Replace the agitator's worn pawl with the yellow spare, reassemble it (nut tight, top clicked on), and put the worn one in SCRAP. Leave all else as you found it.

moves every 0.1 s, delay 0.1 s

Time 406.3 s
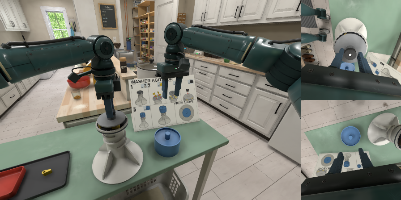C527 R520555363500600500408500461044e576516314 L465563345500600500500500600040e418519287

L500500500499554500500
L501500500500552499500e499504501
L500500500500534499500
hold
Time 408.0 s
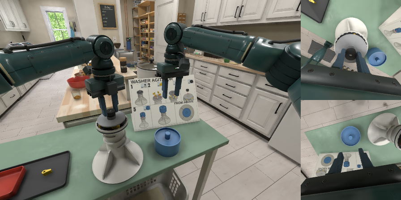C527 R520554363500600500408500461044e576516314 L465562345500600500572500570031e418520288

L500500500500458501500e501495498
L500500500501448501500
L500500501501446501500
L500500501500446501500e502493497
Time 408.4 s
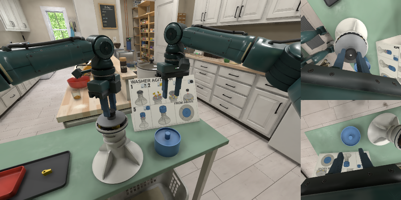C527 R520554363500600500408500461044e576516314 L465562345500600500509500600031e418519287

L500500501501445501500
L500500501501445501500
L500500501501446500500e502493499
L500500502501446500500
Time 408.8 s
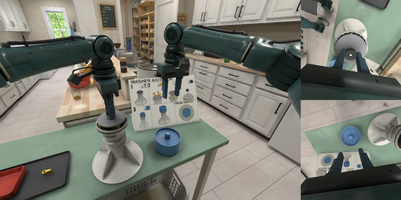C527 R520555363500600500408500461044e576516315 L465562345500600500433500575031e419516286

L500500502501445501500
L500500502501445501500e504491497
L500500502501446501500
L499500502501446501500
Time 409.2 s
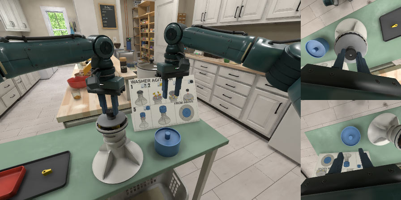C527 R520554363500600500408500461044e576516315 L465562345501600499400501502031e420513285

L499500502501446502500e505491497
L499499502501445502500
L499499502501445502500
L498499502500445501500e506490497
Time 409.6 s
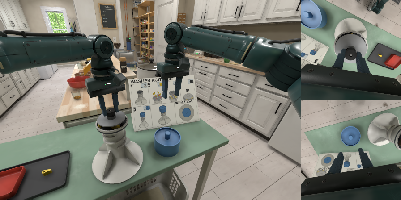C527 R520554363500600500408500461044e575516315 L465562345501600500431501428031e421510284

L498499502500446501500
L498499502500446502500
L498499502500445502500e508491497
L498499502500445501500
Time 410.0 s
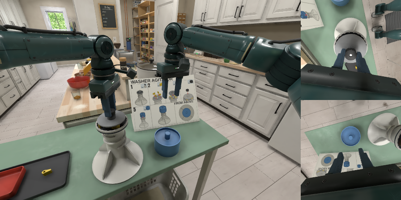C527 R520555363500600500408500461044e576516315 L465563345501600500505500400031e423506283

L498499501500448501500e508490496
L498499501500466501500
L498499501500487501500
hold
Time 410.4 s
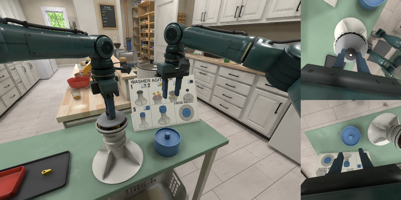C527 R520555363500600500408500461044e575516314 L465563345501600500553500415031e425503282

hold
L500500500500500500500
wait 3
L500500500500500500510
L500500500500500500508
hold
hold
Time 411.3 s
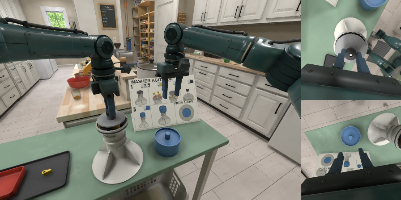C527 R520555363500600500408500461044e576516314 L465563345501600500554500416031e425503282

hold
hold
L499500500500507501500
L499500500500528501500
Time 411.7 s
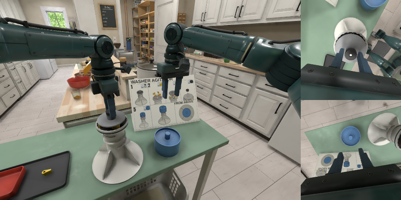C527 R520555363500600500408500461044e576516314 L465563345500600500550500413039e425503282

L499499501500546500500
L499499501500553499500e494508504
L499500500499554500500
L500500500499554500500e497507503
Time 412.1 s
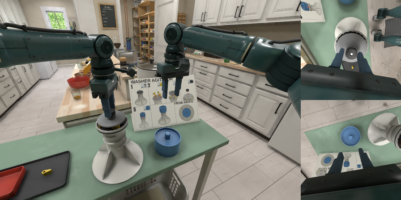C527 R520555363500600500408500461044e576516314 L465562345500600500477500403039e423507283

L500501500499554500500
L500501500500554499500
L500501500500554499500e496507502
L500500500500554500500
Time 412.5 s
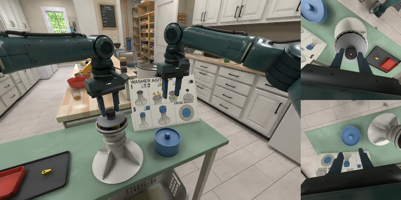C527 R520555363500600500408500461044e576516314 L465562346500600500414501450039e421511284

L501500500500554500500
L500500500499554500500e497508503
L500500500499554500500
L500500500499554500500e498506501
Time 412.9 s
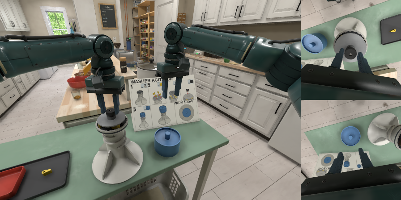C527 R520555363500600500408500461044e576516314 L465562345500600500404500529039e420514286

L500500500500555499500
L500500500500554499500e498505502
L500501500499554500500
L500500500500555500500
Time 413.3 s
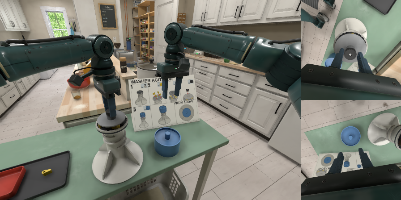C527 R520555363500600500408500461044e576516314 L465562346500600500457500590039e419517287

L501501500500554500500e498505501
L500500500500554500500
L500500500499554500500
L500500500499554499500e499505501
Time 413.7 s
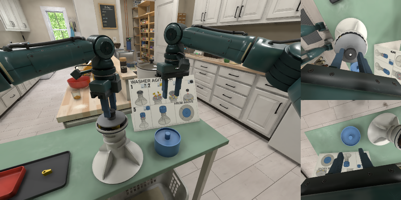C527 R520555363500600500408500461044e576516314 L465562346500600500536500593039e418520288

L500500500500547499500
L500500500500527500500
hold
L500500500500501500500
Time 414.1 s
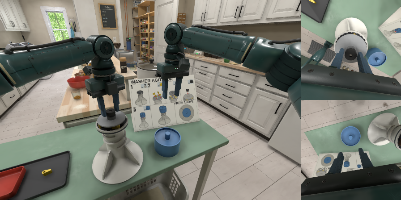C527 R520555363500600500408500461044e576516314 L465562346500600500573500569039e418521288

hold
L500500500500500500461
hold
hold
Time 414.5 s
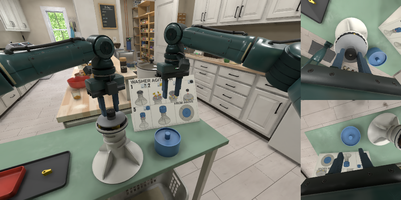C527 R520555363500600500408500461044e576516314 L465562345500600500573500568031e418521288

hold
L500500500500493500500
L500500500501472500500e500495499
L500500500501454500500
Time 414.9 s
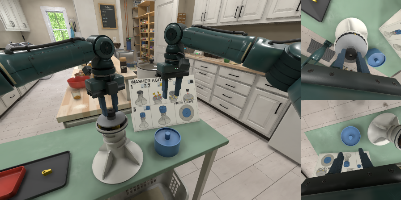C527 R520555363500600500408500461044e576516314 L465562345500600500559500581030e418520288

L500500500501447501500
L500500501500446501500e503493498
L501500501501446500500
L500500501501445501500
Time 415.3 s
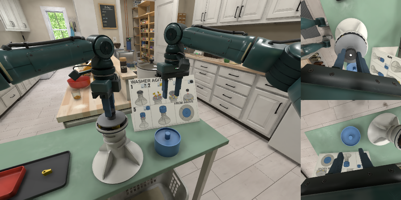C527 R520555363500600500408500461044e576516315 L465562345500600500482500598030e418518287

L500500501500446501500e502493497
L500500501501446501500
L500500502501445501500
L500500502501446501500e503492497
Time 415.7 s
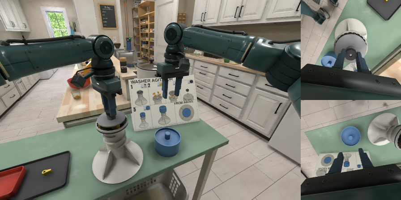C527 R520554363500600500408500461044e576516315 L465562345500600499416501554030e419515286

L500500502501446501500
L500500502501445501500
L499500502501445501500e504491497
L499499502501446502500
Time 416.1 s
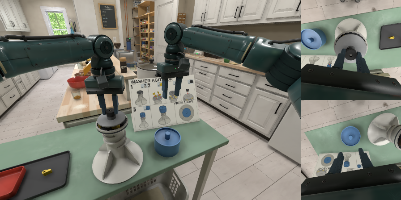C527 R520554363500600500408500461044e576516315 L465562345501600499403501475030e420512285

L499499502501446502500
L499499502501446502500e505491497
L498499502501445502500
L498499502500445502500e507490497
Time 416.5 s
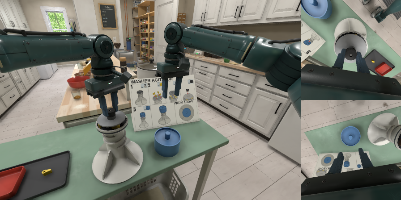C527 R520554363500600500408500461044e575516315 L465562345501600500452501412030e421509284

L498498502500445501500
L498497502500446501500e508490496
L498496501500446502500
L498495501500452502500
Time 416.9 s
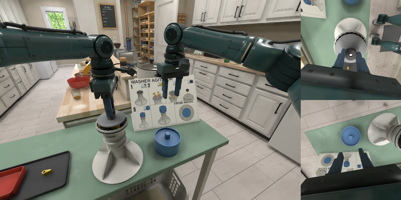C527 R520555363500600500408500461044e576516314 L465562345501600500531500405030e424505282

L498497501500472501500
hold
hold
L499489500
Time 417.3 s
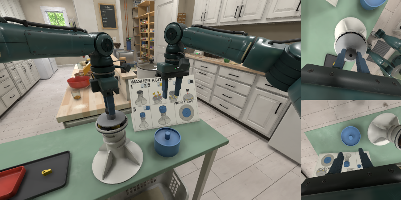C527 R520554363500600500408500461044e575516314 L465561345501600499554499416030e425504282

R498500500 L498478499e504490495
R489500496 L493475495501504500500e498488491
R477500492 L488481487500509500500e487489488
R464499489 L477490477500517500500e471490482
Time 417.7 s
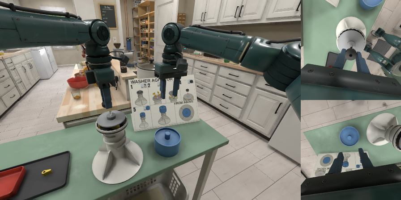C527 R515555361500600500408500461044e572515315 L462552343500600500548500412030e423500278

R455499486 L468497468499523500500e458492475
R451499484 L464501463499526499500e454496472
R450498484 L463503462499527499500e454500469
R451499484 L463507462499529500500
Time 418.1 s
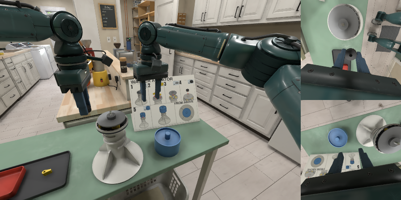C527 R494554355500600500408501461044e558513317 L447552328501600501513501401030e404497266

R451500484 L464512463499532500500
R452499485 L468522467499534500500
R453499485e458498493 L472532472499536500500
R460501488e464499492 L480542479499535500500e474524486
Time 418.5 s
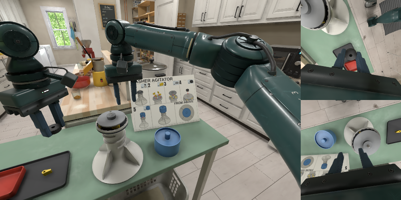C527 R473554348500600500408500461044e539513315 L433561314500600501462501407030e386505254

R470502491e472501494 L488548486499533500500e481523494
R483506495 L494552493500531500500e487524502
R492509498 L498553498500529500500e492523507
L500554499500527500500e495523510
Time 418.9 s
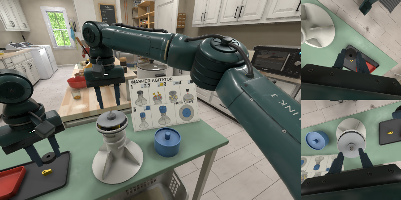C527 R464556345500600500408500461044e531514314 L429583310500600500424500435030e380516255

R500502500 L500553500500527500500e497522511
L500553499500527499500e499522512
R500500500 L500551499500526499500
L500547500500524500500
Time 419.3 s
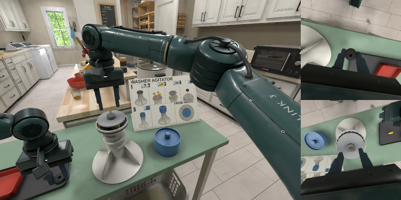C527 R464557345500600500408500461044e532514314 L429607310500600500404500471030e379526260

L499541500500521500500
L500530500500515500500
L500520500501508500500
L500512500
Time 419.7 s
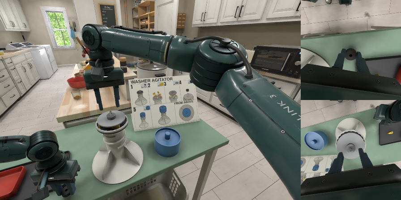C527 R464557345500600500408500461044e532514314 L429621310500600500400500494030e380533264

L500509499
L500505500500500500500
hold
hold
hold
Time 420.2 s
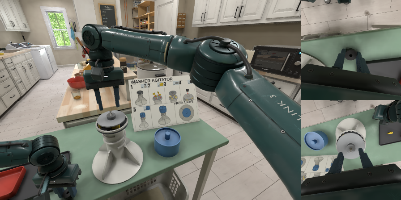C527 R464557345500600500408500461044e531514314 L429623310500600500400500494030e380534264

hold
R500508501499499500500
R500516501
R500520501
R500518501
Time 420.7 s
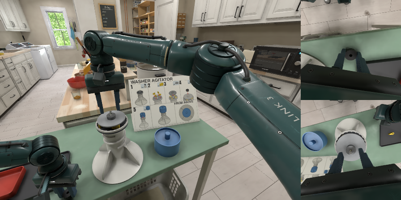C527 R464562345500600500408500460044e532517316 L429623310500600500400500494030e380534264

R499515500
R500512500
R500507500
hold
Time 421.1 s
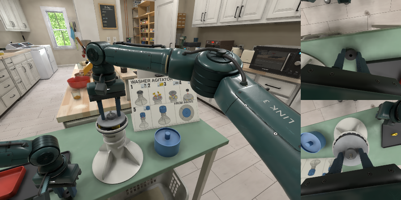C527 R464567345500600500408500460044e533519317 L429623310500600500400500494030e380534264

hold
hold
L500500500
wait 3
R500500500500500500460 L500500500500500500512
R500500500500500500460
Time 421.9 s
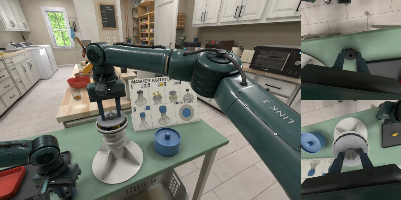C527 R464567345500600500408500460040e533519317 L429623310500600500400500494036e380534264

R500500500500500500460
hold
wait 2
R500496500 L500496500
R500487500 L500484500
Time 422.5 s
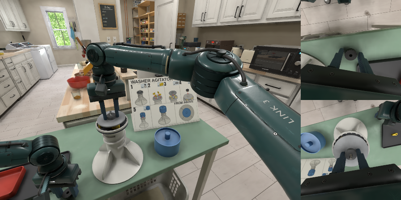C527 R464567345500600500408500460031e533519317 L429623310500600500400500494042e380534264

R500478500 L500470500
R500472501 L500456500500498500500
R503470502 L500448501500497500500e498475487
R511474504 L500445501499497500500
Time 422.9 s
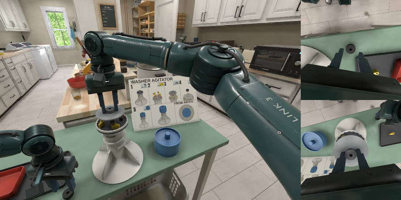C527 R464557345500600499408500460031e531515314 L429608310500600501400500492042e379526259

R522480507 L501445501499497500500
R536490511e532493505 L501445501500497500500
R544497514e541495505 L501446501500497500500
R548500515 L501446502499497500500
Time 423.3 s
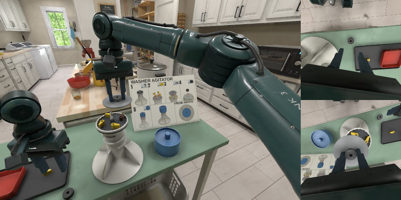C527 R476550349500600500408500460031e544512316 L429583310500600501401500488042e379517254

R549500516 L503446505499497500500e510478498
R550500516 L509448511500496500500e516476505
R550500516 L516453519500496500500e522479515
R550500516 L522463529500496500500e530482525
